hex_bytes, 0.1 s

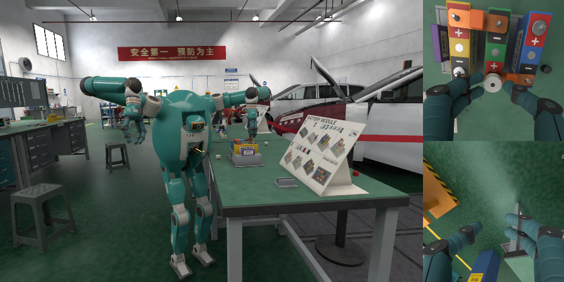R -327 172 941, 3 95 -32, 43 28 86, 31, tips 0 -25 146, 12 24 147, -12 24 147. L 225 228 1326, 0 100 0, -12 0 99, 27, tips 0 22 145, 12 -22 146, -12 -21 146. Base. Camera 378, 0 19 98, 100 3 0

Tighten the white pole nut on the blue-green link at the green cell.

800800800800800800C088008008008008008008008008008078047FE7F7807530C86800800800800800800800800800800800800
